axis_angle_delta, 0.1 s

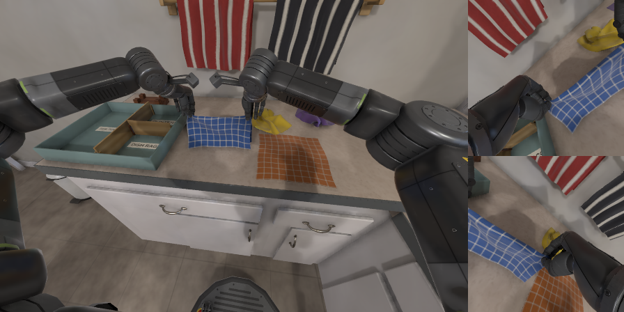R 595 34 132, 9 1 -100, 99 7 9, 0, tips 16 48 121, 19 60 125, 4 59 124, -12 54 122, -28 56 109. L 591 252 131, 10 -1 -100, -99 5 -10, 0, tips 17 -47 121, 21 -60 126, 4 -53 123, -12 -51 122, -27 -53 109. Base. Head 8 42. Camera 95 14 425, 71 10 -70, 14 -99 0

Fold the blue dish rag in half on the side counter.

right position: 1.9 0.0 1.8; rotation: 0.04 -1.00 0.00 2.9; thumb: 0.5 3.1 -2.0; index: 0.1 -2.4 -1.1; middle: 0.0 -1.0 -0.4; ring: 0.0 0.0 0.0; little: 0.0 0.1 0.0
left position: 1.9 0.1 1.7; rotation: 0.03 -1.00 -0.01 2.7; thumb: 0.4 -3.2 -2.1; index: -0.1 2.8 -1.3; middle: 0.1 0.6 -0.3; ring: 0.0 0.0 0.0; little: 0.0 0.0 0.0
base: 0.0 0.0 0.0
